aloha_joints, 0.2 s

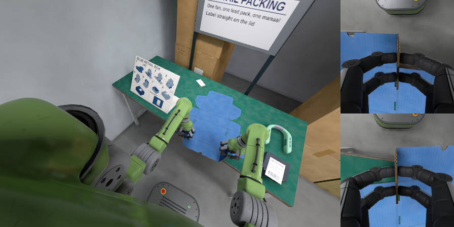R joints 0 -19 72 42 57 -128 -44, 455 -155 54, -13 19 -97, 0 98 19, 0, tips 18 -8 129, 18 6 130, -18 7 130, -18 -8 130. L joints -7 -11 51 61 64 -137 -29, 455 99 56, -13 -19 -97, 0 98 -19, 0, tips 18 8 129, 18 -6 130, -18 -6 130, -18 8 130. Torso joints 757. Base. Camera 96 28 794, 52 26 -81, 44 -90 0
[-0.118, -0.196, 0.898, 1.073, 1.125, -2.394, -0.505, 0.00, 0.018, 0.008, 0.129, 0.018, -0.006, 0.130, -0.018, -0.006, 0.130, -0.018, 0.008, 0.130, 0.007, -0.336, 1.260, 0.725, 0.987, -2.227, -0.767, 0.00, 0.018, -0.008, 0.129, 0.018, 0.006, 0.130, -0.018, 0.007, 0.130, -0.018, -0.008, 0.130, 0.757, 0.000, 0.000, 0.000]

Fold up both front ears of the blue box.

[-0.115, -0.193, 0.896, 1.072, 1.125, -2.394, -0.509, 0.00, 0.018, 0.001, 0.125, 0.018, 0.007, 0.122, -0.018, 0.007, 0.122, -0.018, -0.006, 0.122, 0.003, -0.333, 1.258, 0.723, 0.985, -2.226, -0.765, 0.00, 0.018, 0.000, 0.125, 0.018, -0.007, 0.122, -0.018, -0.006, 0.121, -0.018, 0.005, 0.121, 0.757, -0.004, -0.041, 0.066]
